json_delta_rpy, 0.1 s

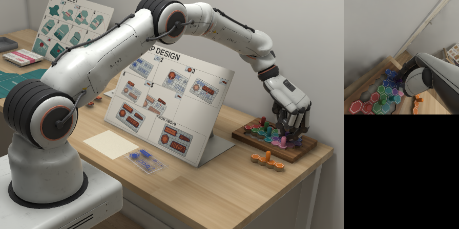R 816 -164 58, -1 3 -100, 20 -98 -3, 5, tips 22 52 176, 34 79 178, 9 78 177, -14 58 86, -31 57 78. Base. Camera -426 -792 802, 66 59 -46, 67 -74 2

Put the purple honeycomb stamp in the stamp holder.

{"arm": {"thumb": {"thumb_x": 0.3, "thumb_y": -3.0, "thumb_z": 0.5}, "index": {"index_x": 0.4, "index_y": 2.8, "index_z": 0.6}, "middle": {"middle_x": 0.0, "middle_y": 1.1, "middle_z": 0.0}}}
